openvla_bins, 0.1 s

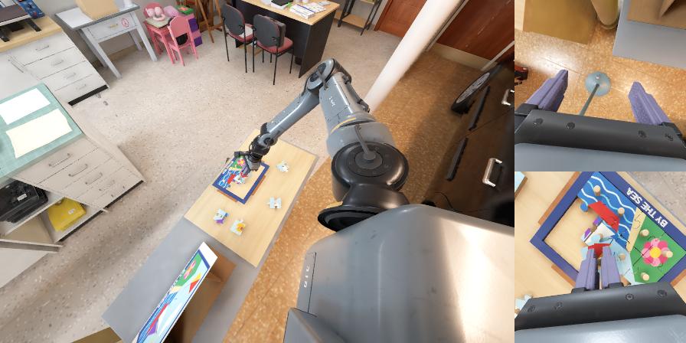R -67 2 929, -41 55 73, -34 -83 44, 10. L -204 720 393, -26 51 82, 52 -65 56, 94. Base. Head -73 61. Camera 902, 0 -48 -88

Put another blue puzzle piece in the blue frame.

135 123 131 128 122 115 0 128 128 128 128 128 128 255 128 128 128 128 128
